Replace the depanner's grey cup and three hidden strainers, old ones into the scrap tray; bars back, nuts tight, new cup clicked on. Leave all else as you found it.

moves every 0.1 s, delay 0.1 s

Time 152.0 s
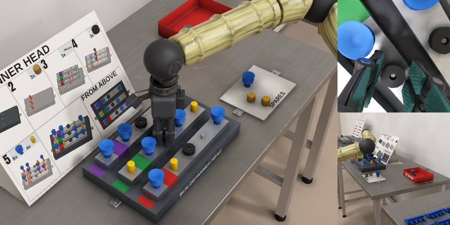C544 R502738468500600500503500600037e601686538

R500499500500544500500
R500500499500551500500e502490497
R500500499500551500500
R500500500500552500500e503489497
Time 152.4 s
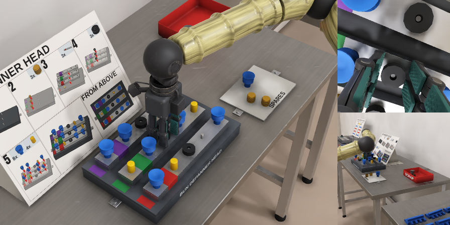C544 R502738468500600500567500574037e602682537

R500499500500552500500
R500499499500552500500e503488496
R500499499501551500500e502490496
R500500499501551500500
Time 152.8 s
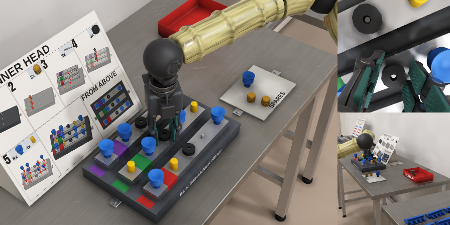C544 R502738469500600500600500505037e603677535

R500500499500551501500e503487495
R500499499500552501500
R501499500500552500500e503487495
R500499500500552500500
